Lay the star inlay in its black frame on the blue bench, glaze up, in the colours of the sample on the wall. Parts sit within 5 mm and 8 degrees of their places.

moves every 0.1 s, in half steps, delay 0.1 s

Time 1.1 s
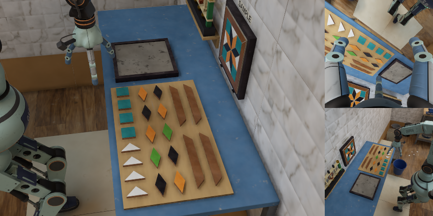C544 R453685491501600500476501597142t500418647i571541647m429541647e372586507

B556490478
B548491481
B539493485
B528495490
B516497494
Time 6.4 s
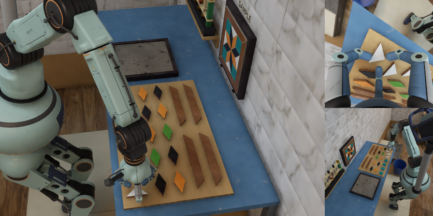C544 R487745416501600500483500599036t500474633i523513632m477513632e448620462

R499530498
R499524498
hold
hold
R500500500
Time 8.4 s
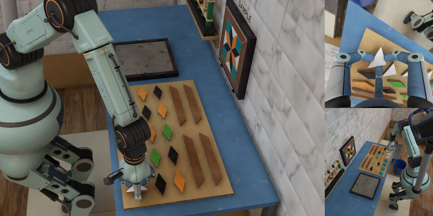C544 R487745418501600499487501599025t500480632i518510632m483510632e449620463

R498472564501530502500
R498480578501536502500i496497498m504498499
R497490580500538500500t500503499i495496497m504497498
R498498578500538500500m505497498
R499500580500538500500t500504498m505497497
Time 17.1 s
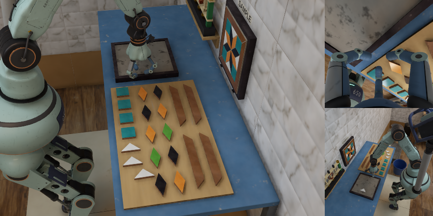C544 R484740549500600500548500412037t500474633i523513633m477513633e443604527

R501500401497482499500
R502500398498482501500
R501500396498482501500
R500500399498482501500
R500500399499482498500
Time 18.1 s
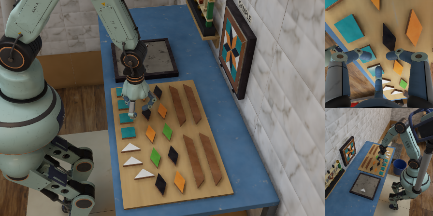C544 R484740493500600500574500433037t500474633i523513633m477513633e443601503

R501502401498482501500
R500502399499482498500
R501500401499482498500
R500500399498482501500
R501502396498482501500
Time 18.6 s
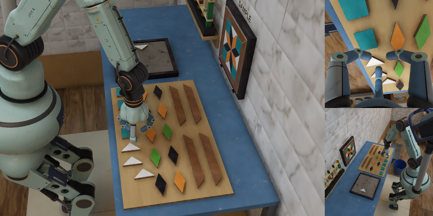C544 R484740466501600500584500446037t500474633i523513633m477513633e444604490

R502504398498482501500
R501510405497484499500
R500518412499486498500
R501522429500488500500
R501520445498490501500
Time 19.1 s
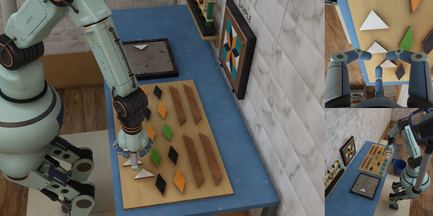C544 R484742439501600500592499460037t500474633i523513633m477513633e446610475

R500516465497494499500
R501510482
R501504493
hold
hold
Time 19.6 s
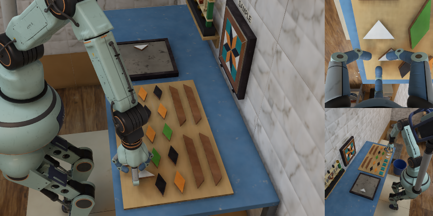C544 R484746430501600500594499465037t500474633i523513633m477513633e448615470

hold
hold
R500490500
R500480500
R505474502500498500500
R511476504
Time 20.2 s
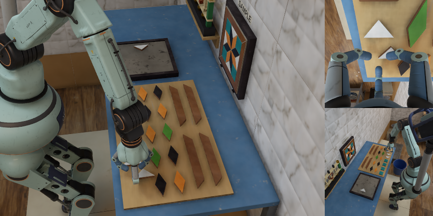C544 R484743431501600499594499465037t500474633i523513633m477513633e447613471

R515486504
R520498504501498502500
R520510506
R520518506500498500500
R516522506
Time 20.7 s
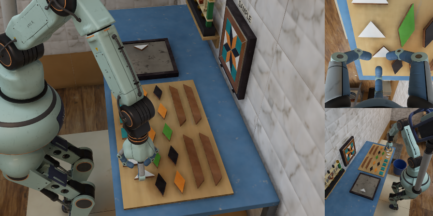C544 R489742432500600500594500466037t500474633i523513633m477513633e448613472

R513518505
R508514503
R505510502
R503506501
hold
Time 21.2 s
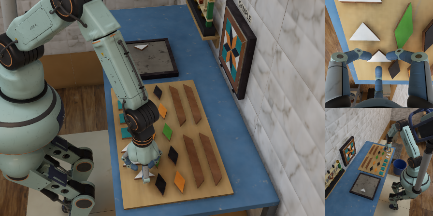C544 R492746433500600500594500467037t500474633i523513633m477513633e451617471

hold
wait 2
R500506500
R498512501
R498516501
R500518500
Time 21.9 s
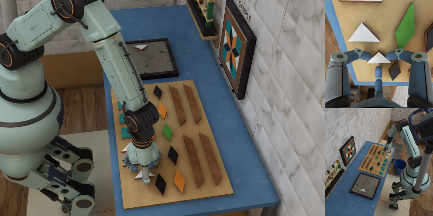C544 R491747433500600499594499467037t500474633i523513633m477513633e452617471

R500514500
hold
hold
Rt500508500i495498500m505497500
Rt500512500i490494500m511494500
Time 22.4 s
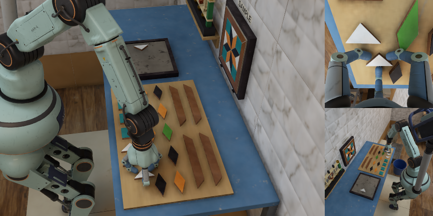C544 R491750433500600500594499467036t500474633i523513632m477513633e453619470

Ri490494500
Rt500500499i498499499m502499499
Rt500501496i497499496m504498495
Rt500503496i495498495m505497494
Ri495498496
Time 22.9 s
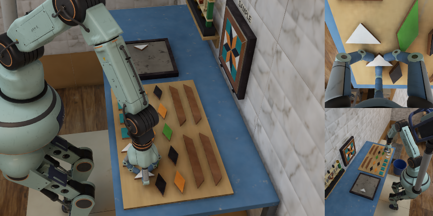C544 R491750433500600500594500467025t500480632i518510632m482510632e453619470

hold
Rt500503499m504498498
Ri496498498
hold
R500498500
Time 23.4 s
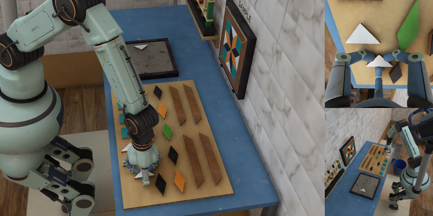C544 R491750433500600500594500467024t500481632i518510632m482510632e453619470

R500490500
R499482503500498500500
R500474520500494500500
R504472542500488500500
R506468567500480500500
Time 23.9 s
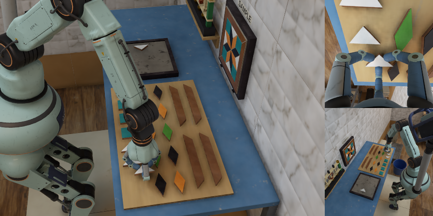C544 R492745436501600499595499470024t500481632i518510632m482510632e451616472

R507470587500476500500
R506480600500472500500
R508490604501472502500
R508496604501472502500
R507498607502470499500
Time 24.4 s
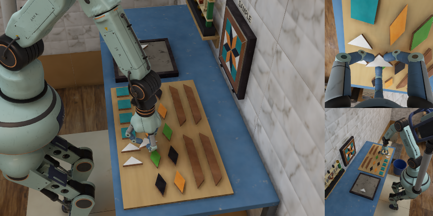C544 R494740461500600499600500493024t500481632i518510632m482510632e449608486

R506498605502470499500
R507500602501470502500
R508500604501470502500
R508500606502470499500
R508500606502470499500
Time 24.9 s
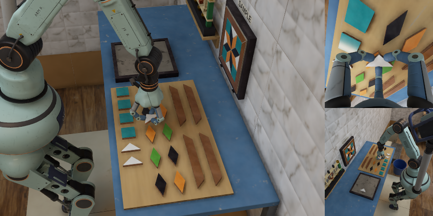C544 R496740489500600499598500521024t500481632i518510632m482510632e448606500

R508500604502470499500
R508500604502472499500
R508500604503472501500
R506500605501470502500
R507500607500470500500t500503498i496498497m504497498
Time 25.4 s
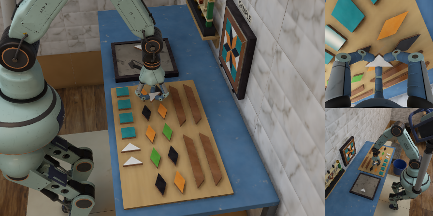C544 R498740518501600499588500547024t500481632i518510632m482510632e449606512

R508500606502472499500
R508500604502472499500
R508500604502470499500
R508500606503470501500
R509500603503470501500
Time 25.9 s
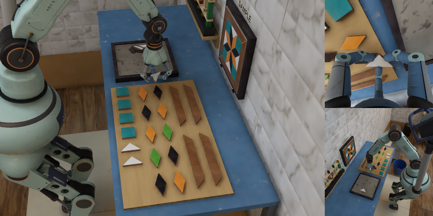C544 R500740547501600499572500570024t500481632i518510631m482510632e450609526

R508502606500470500500
R507500607500470500500
R506500605502472499500
R507504598502472499500
R507508589502474499500
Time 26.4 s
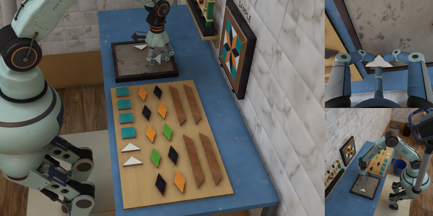C544 R502740576501600499550500587024t500481632i518510631m482510632e451616539

R505514574503478501500
R505516559503484501500
R503514536502490499500
R502510519
R501506506500498500500
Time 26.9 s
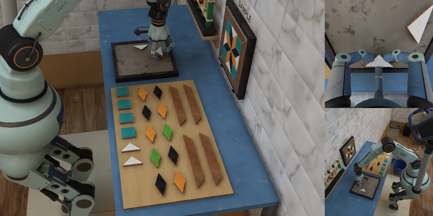C544 R503743592501600500536500593024t500481632i518510631m482510632e453624549

hold
hold
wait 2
R501512497500502500500
R501524497
R502520499
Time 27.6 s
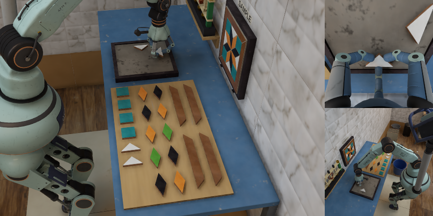C544 R504745592501600500536500593024t500481632i518510631m482510632e454625550

hold
hold
hold
Rt500501499i498499499m502498499
Rt500501500i499500500m501500500
Rt500498500i502501500m498501500
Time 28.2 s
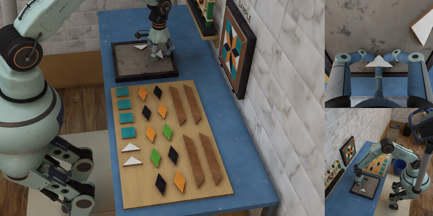C544 R504747592501600500536500593024t500481632i518510631m482510632e455627550

Rt500496500i504502500m496502500
Rt500495500i504502500m496502500
Rt500495500
hold
Ri501501501m499501500
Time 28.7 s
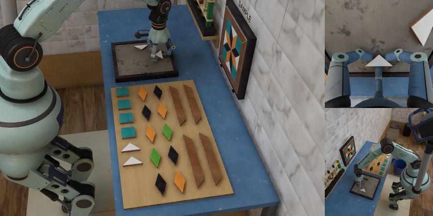C544 R504747592501600500536500593034t500476632i522512632m478512632e455627550

hold
hold
R500494500
R500486500
R498478490
R496472471500498500500
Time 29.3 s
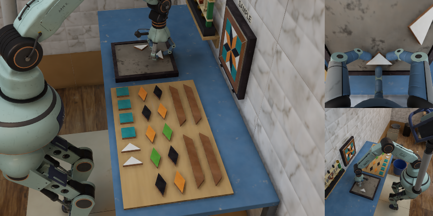C544 R504745592500600500536500593036t500474632i523513632m477513632e454626550

R493474446500494500500
R489480422500492500500
R487488407500490500500
R485494399500490500500
R484498397498490501500
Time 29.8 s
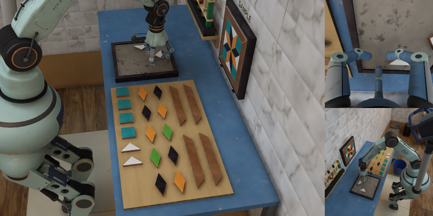C544 R501740573501600500529499596036t500474632i523513632m477513632e451616540

R484500397498488501500
R486500397500488500500
R484500393500490500500
R485498395498490501500
R484500397498488501500
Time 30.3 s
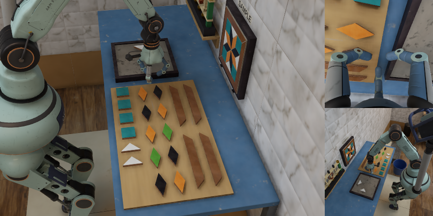C544 R497740544501600501520499598036t500474632i523513632m477513632e449608526

R483500396498488501500
R486500397498490501500
R486500397498490501500
R484500397497488499500
R484500397499488498500
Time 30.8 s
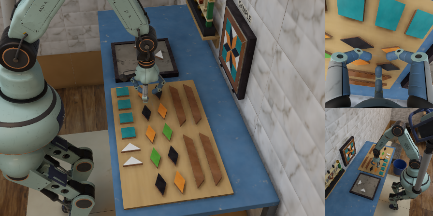C544 R492740516501600500509500600036t500474632i523513632m477513632e447604514

R486500397500490500500
R485500395498490501500
R486500397498488501500
R486500397498488501500
R485500395498488501500
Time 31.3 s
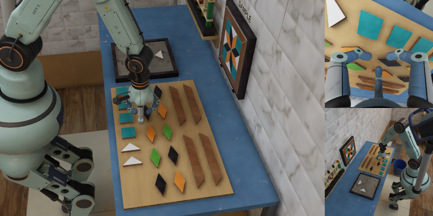C544 R488740487501600501498499600036t500474632i523513632m477513632e445603501

R484500397497490499500
R484502397497490499500
R485508399498488501500
R488516405498490501500
R488520420500492500500
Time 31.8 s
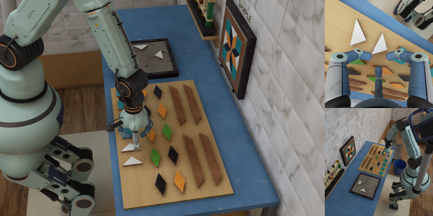C544 R484741459501600500488500599036t500474632i523513632m477513632e445605487

R490520434500492500500
R493516455
R497512473497498499500
R499508487
hold
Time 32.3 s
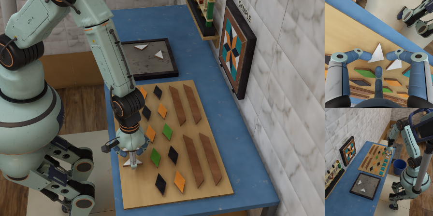C544 R482746446501600500483500599036t500474632i523513632m477513632e447610478

hold
hold
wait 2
R502514499
R502526499
R502522499
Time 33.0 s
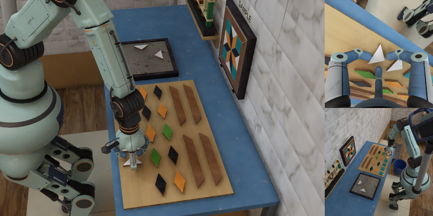C544 R482747446501600500483501599036t500474632i523513632m477513632e448611477

R500508500
hold
hold
Rt500506500i495497500m505498500
Rt500512500i490494500m510495500
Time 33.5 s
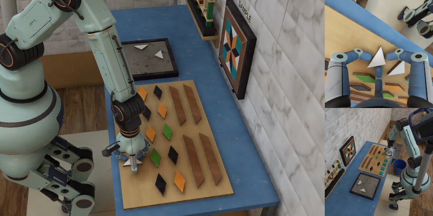C544 R482750446501600500483501599036t500474632i523513632m477513632e449613476

Rm510495500
Rt500500499i498499499m502499499
Rt500500497i497498495m503498496
Rt500502496i495497494m504497494
Rt500501499i497499498m502499498
